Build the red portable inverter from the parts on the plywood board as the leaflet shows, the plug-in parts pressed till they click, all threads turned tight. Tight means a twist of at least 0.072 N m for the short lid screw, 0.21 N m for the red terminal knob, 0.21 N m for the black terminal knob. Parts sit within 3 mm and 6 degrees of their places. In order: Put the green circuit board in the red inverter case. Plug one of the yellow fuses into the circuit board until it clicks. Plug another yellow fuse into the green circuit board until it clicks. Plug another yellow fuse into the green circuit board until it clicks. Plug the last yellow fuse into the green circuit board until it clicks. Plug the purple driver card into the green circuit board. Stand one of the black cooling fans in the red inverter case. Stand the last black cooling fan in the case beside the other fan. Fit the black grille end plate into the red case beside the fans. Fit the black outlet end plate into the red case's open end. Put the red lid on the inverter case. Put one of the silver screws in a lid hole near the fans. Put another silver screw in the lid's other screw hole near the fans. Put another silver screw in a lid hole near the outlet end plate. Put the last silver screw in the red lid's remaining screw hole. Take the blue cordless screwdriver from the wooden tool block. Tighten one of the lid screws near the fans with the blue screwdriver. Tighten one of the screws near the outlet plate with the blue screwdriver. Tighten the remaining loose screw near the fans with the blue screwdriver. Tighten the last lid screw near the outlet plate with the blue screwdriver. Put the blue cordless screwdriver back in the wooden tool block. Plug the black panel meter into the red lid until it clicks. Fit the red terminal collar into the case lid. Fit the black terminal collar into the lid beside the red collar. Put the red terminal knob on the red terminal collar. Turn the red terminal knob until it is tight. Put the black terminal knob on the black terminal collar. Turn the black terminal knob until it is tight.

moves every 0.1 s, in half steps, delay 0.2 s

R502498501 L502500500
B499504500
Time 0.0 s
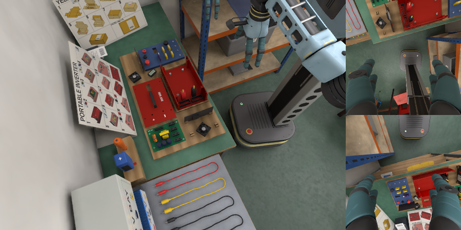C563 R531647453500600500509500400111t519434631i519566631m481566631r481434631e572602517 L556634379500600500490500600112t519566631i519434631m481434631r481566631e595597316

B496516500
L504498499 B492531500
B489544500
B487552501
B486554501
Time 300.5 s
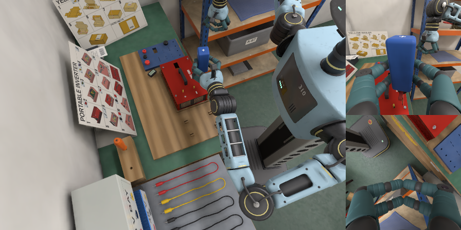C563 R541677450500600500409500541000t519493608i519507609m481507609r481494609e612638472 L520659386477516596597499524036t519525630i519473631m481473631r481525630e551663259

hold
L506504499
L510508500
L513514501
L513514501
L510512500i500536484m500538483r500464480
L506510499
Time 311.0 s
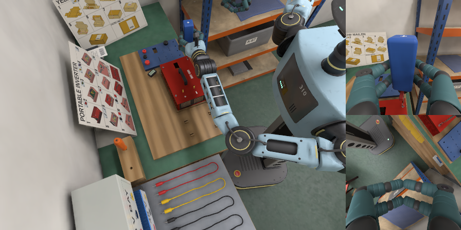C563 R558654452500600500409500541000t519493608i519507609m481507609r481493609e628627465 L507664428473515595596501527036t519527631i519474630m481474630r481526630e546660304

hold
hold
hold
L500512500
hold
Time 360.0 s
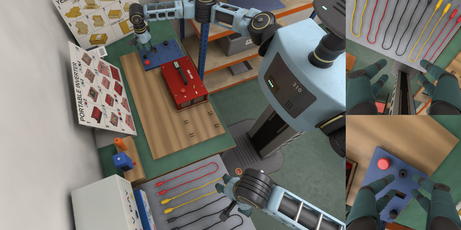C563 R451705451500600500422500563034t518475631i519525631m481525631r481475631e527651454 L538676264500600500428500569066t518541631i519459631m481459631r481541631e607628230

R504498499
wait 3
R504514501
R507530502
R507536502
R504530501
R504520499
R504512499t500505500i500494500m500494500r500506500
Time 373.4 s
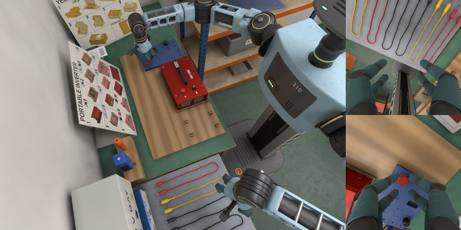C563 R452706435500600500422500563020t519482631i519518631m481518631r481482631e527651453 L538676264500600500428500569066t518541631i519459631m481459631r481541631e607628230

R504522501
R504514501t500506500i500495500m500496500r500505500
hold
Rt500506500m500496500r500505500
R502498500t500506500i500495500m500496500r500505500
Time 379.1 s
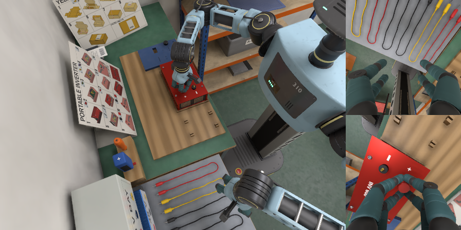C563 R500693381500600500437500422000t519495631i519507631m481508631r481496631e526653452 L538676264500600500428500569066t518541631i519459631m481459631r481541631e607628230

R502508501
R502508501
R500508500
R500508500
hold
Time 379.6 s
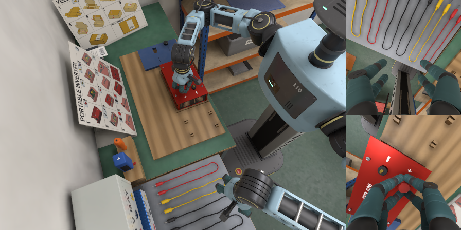C563 R500695381500600499437500422000t519495631i519507631m481508631r481496631e526653452 L538676264500600500428500569066t518541631i519459631m481459631r481541631e607628230

Ri500489495
R502500500
hold
hold
R502500500500524500500t500510495i500485492m500489494r500512493e498494499
R502500500500552500500t500511494i500483491m500488493r500513492
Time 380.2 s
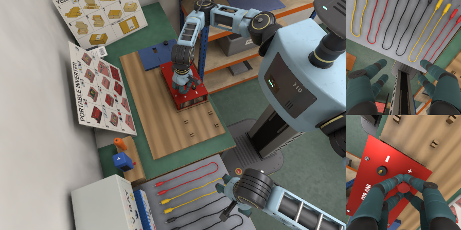C563 R500695381500600499437500422000t519495631i519507631m481505630r481498630e526653452 L538676264500600500428500569066t518541631i519459631m481459631r481541631e607628230

R502500500500592500500t500513494m500487493
R502500500500620500500t499510496i500487494m500489494r500511494
R502500500500638500500t499510496i500486493m500488494r500512494
R502500500500642500500t499511495i500485492m500487493r500513493
R502500500500644500500
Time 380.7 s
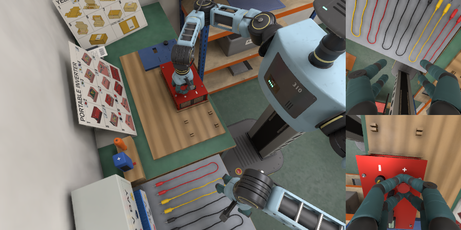C563 R500696381500600500406500466000t519497631i519505630m481505630r481499629e526653452 L538676264500600500428500569066t518541631i519459631m481459631r481541631e607628230

R502500500500646500500
R500500500500646500500
R500500502500646500500
R500500502500644500500
R500500502500644500500
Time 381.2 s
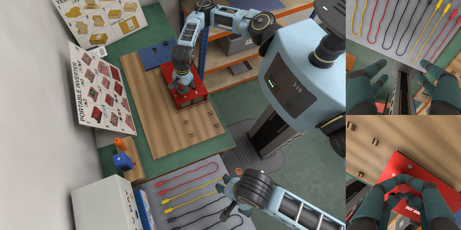C563 R500696381500600499433500575000t519497631i519505631m481505630r481499630e526654452 L538676264500600500428500569066t518541631i519459631m481459631r481541631e607628230

R502500501500646500500
R502500501500646500500
R502500501500646498500e500500500
R502498501500644498500
R502498501500644498500
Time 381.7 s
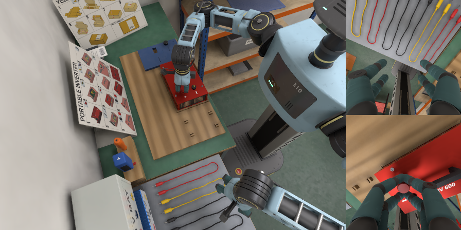C563 R500696380499600499524501597000t519497631i519505630m481505630r481499630e526655451 L538676264500600500428500569066t518541631i519459631m481459631r481541631e607628230

R502500501500646500500
R502500501500646500500
R502498501500646500500
R502498501500644498500
R502498501500644498500
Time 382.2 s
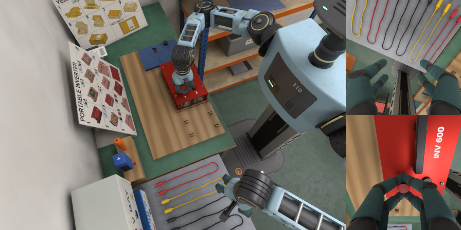C563 R500696381499600499597501524000t519497631i519505630m481505630r481499630e526655451 L538676264500600500428500569066t518541631i519459631m481459631r481541631e607628230

R502500501500646498500
R502498501500646500500
R502498501500646500500
R502498501500640500500
R502498501500622500500t499506497i500491495m500492496r500506496e498500499
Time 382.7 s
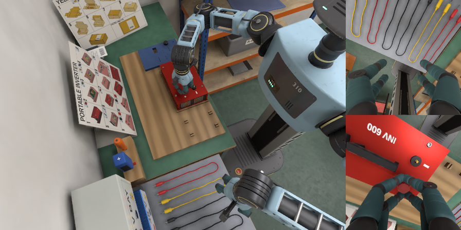C563 R500696381500600500567500426000t519497631i519505630m481505630r481499630e526657451 L538676264500600500428500569066t518541631i519459631m481459631r481541631e607628230

R502498501500594500500t499496499i500501499m500502499r500495500
R502498500500558500500t499490500i500509500m500508501r500487501
Rt499489501i500510501m500510502r500486502
R502498501t499490501i500511501m500510502r500486502
Rt500495500i500508501m500505501r500491501
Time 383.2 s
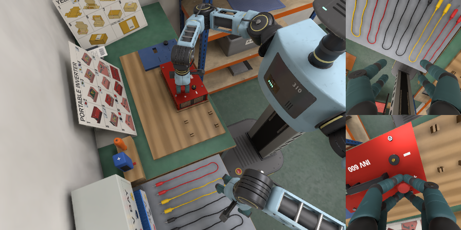C563 R500696381500600500499500400001t519491630i519508630m481509630r481494630e526657451 L538676264500600500428500569066t518541631i519459631m481459631r481541631e607628230

R502500501t500499500i500502500m500501500r500498500
R502500500500496500500i500499500r500501500
R502500500500474500500
R502500501500446500500t500501500
R502498501498408500500r500501500
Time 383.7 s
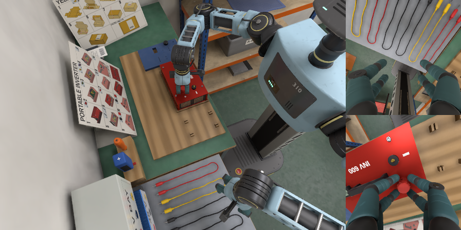C563 R500696381500600500499500400014t518485631i519515631m481515631r481484631e526657451 L538676264500600500428500569066t518541631i519459631m481459631r481541631e607628230

R502498501498378500500
R502498500500360500500
R502500501500352502500
R502500501500350502500
R502498501500350502500
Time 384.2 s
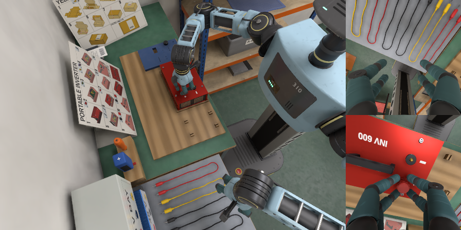C563 R500696381500600500577500436012t518486631i519515631m481515631r481486631e526657451 L538676264500600500428500569066t518541631i519459631m481459631r481541631e607628230

R502498500500350500500
R502498500500350500500
R502500500500350500500
R502500501500350502500
R502500501500350502500
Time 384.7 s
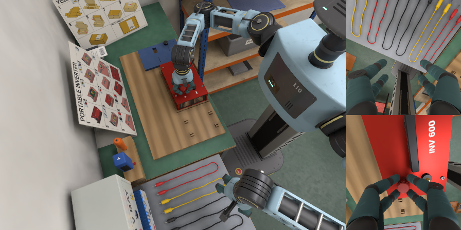C563 R500696381500600500595500531012t518486631i519515631m481515631r481486631e526656451 L538676264500600500428500569066t518541631i519459631m481459631r481541631e607628230

R500498502500350502500
R500498502500352500500
R502498501500352500500
R502500501498350500500
R502500500498350500500
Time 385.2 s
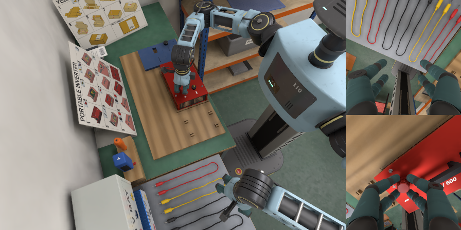C563 R500696381500600500504500600012t518486631i519514631m481515631r481486631e526655451 L538676264500600500428500569066t518541631i519459631m481459631r481541631e607628230

R502500500498350500500e498488500
R502498501500350500500
R500498502500350502500
R502498501500350500500
R502500501500350500500
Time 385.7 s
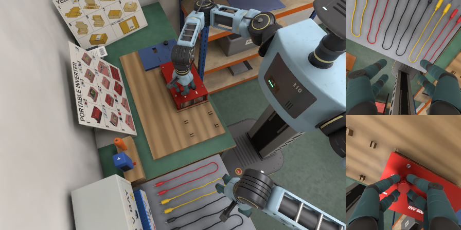C563 R500696381500600500417500556012t518486631i519514631m481514631r481486631e526653452 L538676264500600500428500569066t518541631i519459631m481459631r481541631e607628230

R502500501500350500500t500505500i500495500m500495500r500505500
R500500500500350500500
R500498500500354500500t500505500r500505500
R502498500500376500500t500505500i500495500m500495500r500505500
R502498501500408500500t500505500i500499500m500495500r500501500
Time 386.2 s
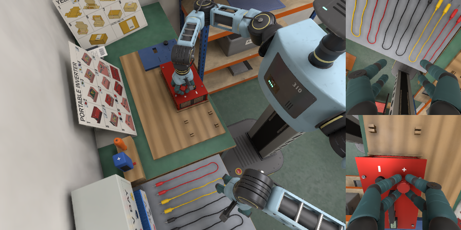C563 R500696381500600500413500451005t518490631i519511631m481510631r481489631e526653452 L538676264500600500428500569066t518541631i519459631m481459631r481541631e607628230

R502500501500466500500i500501500m500495500r500499500
R502500501500524500500t500506497i500490496m500491496r500510496
R502500501500584500500t500516491i500473485m500476485r500527485
R502500501500622500500t500525483i500461472m500464471r500539472
R502498501500642500500t500525482i500464470m500464469r500536470
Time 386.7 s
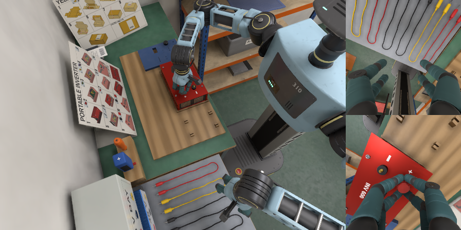C563 R500696381500600500437500422000t519495631i519508631m481506631r481493630e526653452 L538676264500600500428500569066t518541631i519459631m481459631r481541631e607628230

R502496501500648500500t499524483
R502498500500650500500r500534471
R502498500500650500500i500464470
R502498500500650500500r500533472
R500498502500650500500
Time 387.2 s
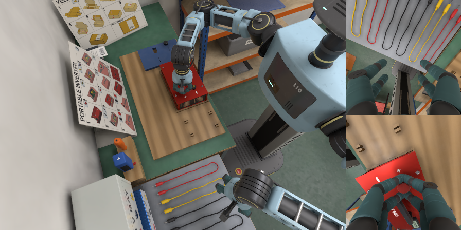C563 R500696381500600500401501515000t520498629i519504630m481505630r481499628e526654452 L538676264500600500428500569066t518541631i519459631m481459631r481541631e607628230

R500498502500650500500e500496500
R500498502500650500500
R502498501500650500500
R500498502500650500500i500463469
R500498502500650500500m500462467
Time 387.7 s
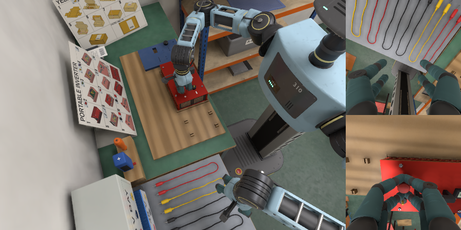C563 R500696380500600499470501595000t520498629i519505630m481506631r481499628e526654452 L538676264500600500428500569066t518541631i519459631m481459631r481541631e607628230

R502498501500650500500
R503498503500650500500
R503498503500650500500i500462468
R502498501500650498500m500461467
R502498501500650498500
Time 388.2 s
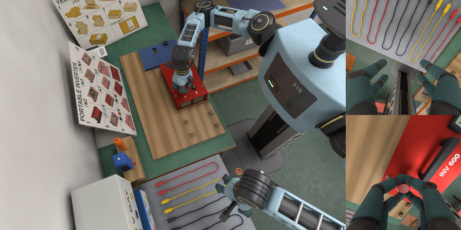C563 R500696380499600499580501560000t520498629i519505630m481506631r481500628e527655451 L538676264500600500428500569066t518541631i519459631m481459631r481541631e607628230

R502498501500650498500i500463468
R504498501500650500500
R504498501500650500500
R504498501500650500500m500460466
R504498501500650498500e498500499
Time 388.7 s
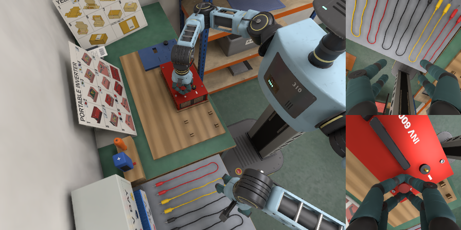C563 R499696381499600500594500465000t520498629i519506631m481507632r481500628e526656451 L538676264500600500428500569066t518541631i519459631m481459631r481541631e607628230

R504498501500646498500t499523484m500461467r500530474
R504498499500624500500t499516490i500470478m500469477r500522483
R504498499500596500500t499500498i500490493m500489492r500502497
R504498499500558500500t499489502i500506499m500505498r500487503
Rt499489502i500508500m500506499r500485504
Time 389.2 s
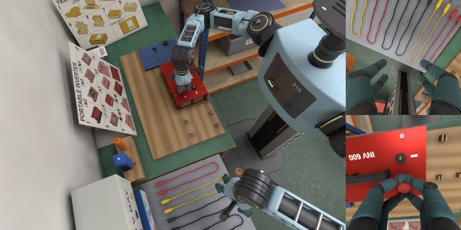C563 R500696381500600500517500401000t520498629i519506631m481508632r481501627e526657451 L538676264500600500428500569066t518541631i519459631m481459631r481541631e607628230

Rt499490503m500510501r500485504
Ri500508502r500488503
Ri500503501m500503501r500495501
R500500500500496500500r500499500
R502500500500476500500r500502500
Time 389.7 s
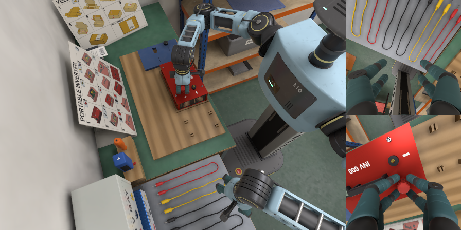C563 R500696381500600500499500400012t519485631i519514631m481515631r481484631e526657451 L538676264500600500428500569066t518541631i519459631m481459631r481541631e607628230

R502498500500448500500
R502498501498408500500
R502498501498378500500
R502500501500360500500t500501500
R502500501500352502500
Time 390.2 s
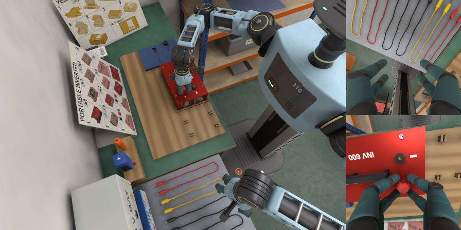C563 R500696381500600500533500406013t519486631i519515631m481515631r481485631e526657451 L538676264500600500428500569066t518541631i519459631m481459631r481541631e607628230

R500500502500350502500
R500498500500350502500
R502498500500350500500
R502498500500350500500
R502500501500350500500
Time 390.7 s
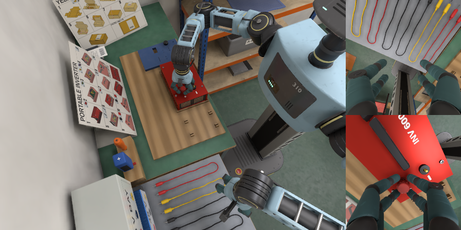C563 R500696381500600500600500498012t519486631i519515631m481515631r481486631e526656451 L538676264500600500428500569066t518541631i519459631m481459631r481541631e607628230

R502500501500352502500
R502498501499352502500
R502498501498350500500
R502498501500350500500
R502500501500350500500
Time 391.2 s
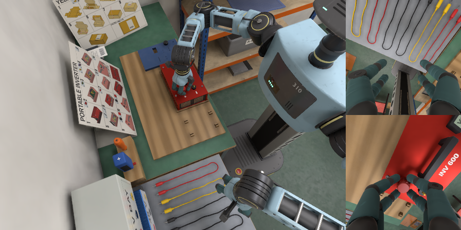C563 R500696381500600500546500589012t519486631i519514631m481515631r481486631e526655451 L538676264500600500428500569066t518541631i519459631m481459631r481541631e607628230

R502500500500350502500
R500500500498350500500
R500498500498350500500e498488500
R500500502500350500500
R502498501500350502500
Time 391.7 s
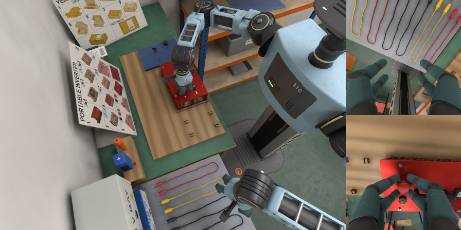C563 R500696380500600500450500587012t519486631i519514631m481514631r481486631e526655451 L538676264500600500428500569066t518541631i519459631m481459631r481541631e607628230

R502500501500350500500
R502498501500352500500
R502498501500352500500t500506500i500494500m500495500r500506500
R502498501500350500500
R502500501500354500500t500506500m500494500r500506500
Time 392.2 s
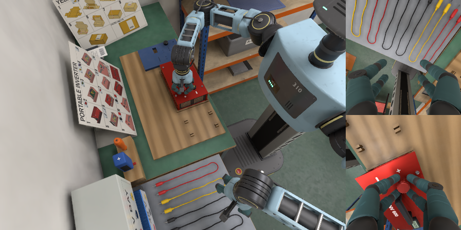C563 R500696381500600500400500493012t519486631i519514631m481514631r481486631e526653452 L538676264500600500428500569066t518541631i519459631m481459631r481541631e607628230

R502500500500374500500t500506500i500494500m500494500r500506500
R502500500500408500500i500499500m500495500r500501500
R502498500500466500500t500506497i500491496m500492496r500509496
R502498501500526500500t500517491i500474485m500476486r500526485
R502500501500584500500t500521487i500467478m500470479r500533478
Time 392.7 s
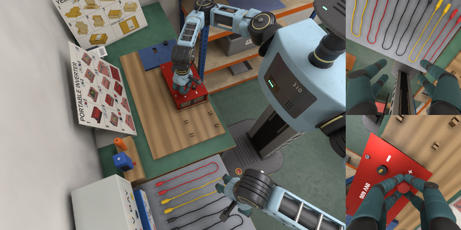C563 R500696381500600500446500416000t519495631i519509632m481506631r481492632e526653452 L538676264500600500428500569066t518541631i519459631m481459631r481541631e607628230

R502498501500622500500t499520487i500468478m500469478r500533477
R502498500500642500500t499521486i500467475m500469477r500532475
R502498500500648500500t499523484i500463471m500467473r500535471
R502498500500650500500t499523483i500462467m500465470r500537468
R502498500500650500500i500461467
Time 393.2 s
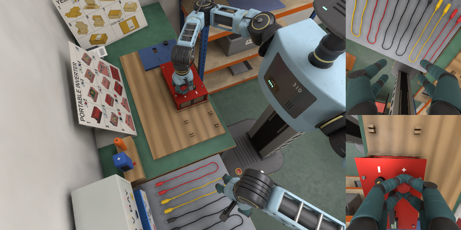C563 R500696381500600500402500483000t520499629i519506631m481502629r481496630e526654452 L538676264500600500428500569066t518541631i519459631m481459631r481541631e607628230

R502498500500650500500
R502498501500650500500m500466471e500498500
R502498501500650500500t498522484
R502498501500650500500
R502498501500650500500r500539466
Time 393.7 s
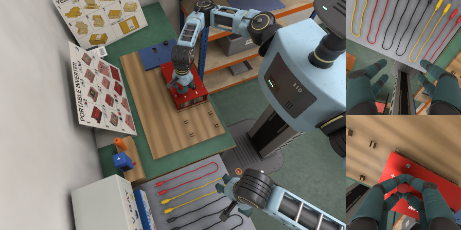C563 R500696381500600499433501574000t520500628i519507632m481501629r481495631e526654451 L538676264500600500428500569066t518541631i519459631m481459631r481541631e607628230

R502498501500650500500
R502498500500650500500i500460466
R502498500500650500500
R502498501502650500500
R502498501500650500500i500459465
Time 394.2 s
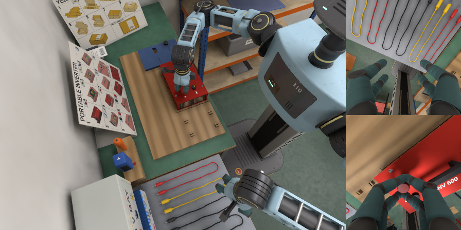C563 R500696381500600499537501593000t520501627i519507632m481500628r481494632e526655452 L538676264500600500428500569066t518541631i519459631m481459631r481541631e607628230

R500498502500650500500t499521486
R500498502500650500500
R502498501500650498500i500458464r500541464
R502498501500650498500e497500497
R500498502500650498500m500468473
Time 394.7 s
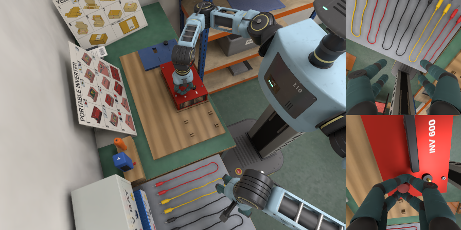C563 R500696381499600500600501508000t520501627i519508633m481500628r481492633e527656451 L538676264500600500428500569066t518541631i519459631m481459631r481541631e607628230

R500498502500650500500
R502498501500650500500
R502498501500646500500t499520486i500458465m500469473r500541465
R502498501500624500500t499513492i500467476m500477483r500533476
R502498501500596500500t499497500i500487491m500497497r500512491
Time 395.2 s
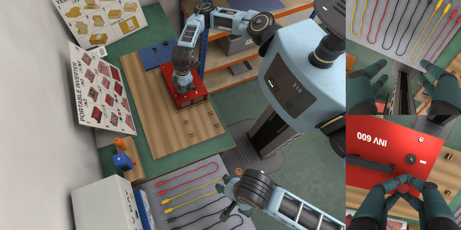C563 R500696380500600500541500409000t520501627i519508633m481500628r481492633e526657451 L538676264500600500428500569066t518541631i519459631m481459631r481541631e607628230

R502498501500558500500t499486504i500504498m500512503r500496498
Rt499485504i500506499m500514503r500494499
Rm500514503r500490501
Rt499494501m500511502
Rm500504501r500497500
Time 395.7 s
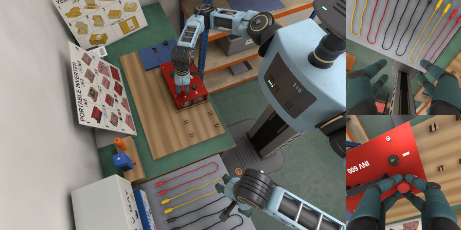C563 R500696381500600500498500400006t519489630i519512631m481509630r481490631e526658450 L538676264500600500428500569066t518541631i519459631m481459631r481541631e607628230

R502498500500496500500
R502498501500476500500m500499500
R502498501500448500500
R502500501498408500500m500499500
R502500501498378500500
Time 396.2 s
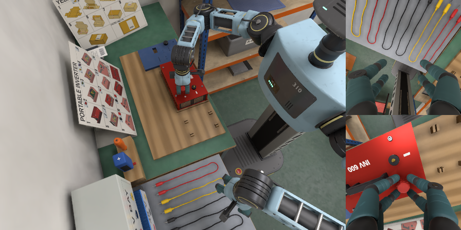C563 R500696381500600500505500400013t519485631i519515631m481515631r481485631e526658450 L538676264500600500428500569066t518541631i519459631m481459631r481541631e607628230

R502500501500358500500
R500500502500352502500t500499501
R500500502500350502500
R502498500500350502500
R502498500500350500500
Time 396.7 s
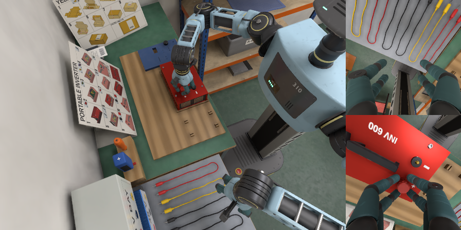C563 R500696381500600500583500445013t519485631i519515631m481515631r481485631e526657451 L538676264500600500428500569066t518541631i519459631m481459631r481541631e607628230

R502498500500350500500
R502500501500352500500
R502500501500352502500
R502498501500350502500
R502500501500350502500
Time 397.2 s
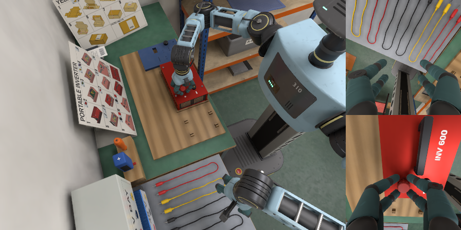C563 R500696381500600500586500551013t519485631i519514631m481515631r481485631e526656451 L538676264500600500428500569066t518541631i519459631m481459631r481541631e607628230

R502500501500350500500
R502500501500350500500
R502498501498350500500e500490502
R502498501498350500500
R502498500498350500500
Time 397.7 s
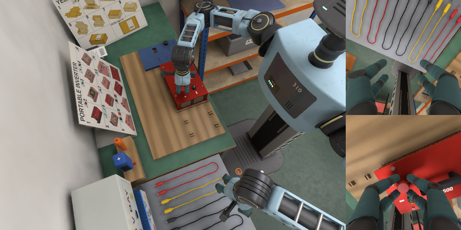C563 R500696381500600500492500600013t519485631i519514631m481515631r481485631e526655451 L538676264500600500428500569066t518541631i519459631m481459631r481541631e607628230

R500500502500350500500
R500500502500350500500
R500498502500350502500
R502498500500352502500
R502498500500352500500t500506500i500494500m500495500r500504500
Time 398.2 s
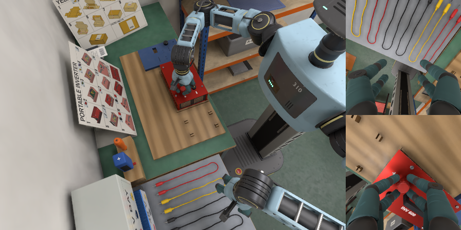C563 R500696381500600500407500537013t519485631i519514631m481514631r481485631e526654452 L538676264500600500428500569066t518541631i519459631m481459631r481541631e607628230

R502500501500350500500
R502500501500354500500t500506500m500495500r500504500
R502500501500374500500t500506500i500494500m500495500r500505500
R502498501500408500500i500494499m500495500
R502498500500466500500m500495500r500505500
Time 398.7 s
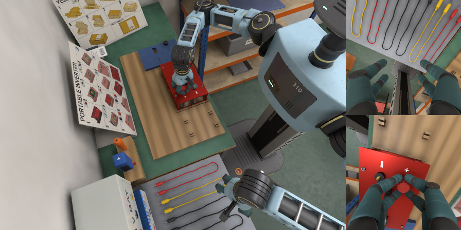C563 R500696381500600500425500434002t519491631i519509632m481510631r481489631e526653452 L538676264500600500428500569066t518541631i519459631m481459631r481541631e607628230

R502500500500526500500t500502499i500499499r500505500
R502500501500584500500t500507497i500489495m500491496r500509496
R502500501500620500500t500518489i500473484m500475484r500524485e498496499
R502500501500642500500t500527482i500461470m500462470r500536472
R502498501500648500500t499526481i500462468m500463468r500535470
